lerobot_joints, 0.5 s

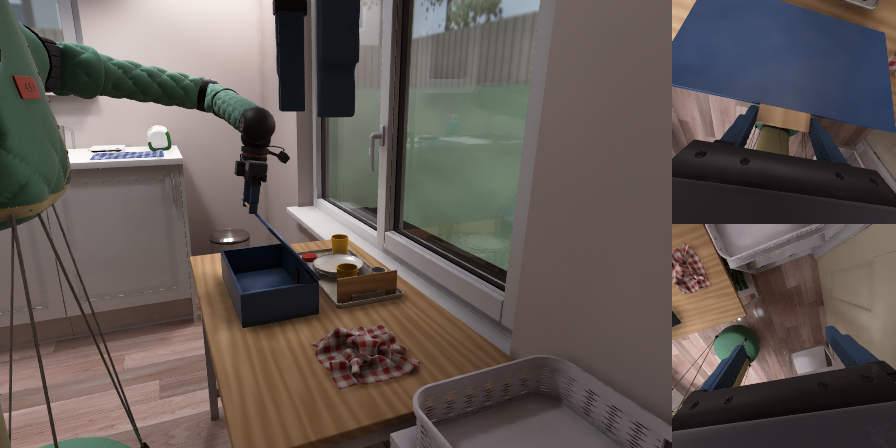R joints -53 83 72 110 92 -109 13, 524 -716 532, 0 0 -100, 0 -100 0, 110. L joints 81 44 -97 124 85 -83 85, 566 100 259, -14 -1 -99, 8 -100 0, 70. Torso joints 722. Base. Camera 447 -1022 531, 29 92 -28, 95 -30 0
{"right_j1.pos": -53.0, "right_j2.pos": 82.6, "right_j3.pos": 72.1, "right_j4.pos": 109.5, "right_j5.pos": 91.8, "right_j6.pos": -109.1, "right_j7.pos": 13.1, "right_grip.pos": 100, "left_j1.pos": 81.1, "left_j2.pos": 43.7, "left_j3.pos": -97.2, "left_j4.pos": 124.1, "left_j5.pos": 85.0, "left_j6.pos": -83.2, "left_j7.pos": 85.3, "left_grip.pos": 64, "t1.pos": 722.1, "forward.pos": 0.0, "left.pos": 0.0, "turn_left.pos": 0.0}

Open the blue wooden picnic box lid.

{"right_j1.pos": -53.1, "right_j2.pos": 82.4, "right_j3.pos": 72.0, "right_j4.pos": 109.6, "right_j5.pos": 91.7, "right_j6.pos": -108.8, "right_j7.pos": 13.1, "right_grip.pos": 100, "left_j1.pos": 84.3, "left_j2.pos": 40.9, "left_j3.pos": -94.1, "left_j4.pos": 110.0, "left_j5.pos": 94.7, "left_j6.pos": -87.2, "left_j7.pos": 73.4, "left_grip.pos": 60, "t1.pos": 725.0, "forward.pos": 0.0, "left.pos": -0.1, "turn_left.pos": 0.0}
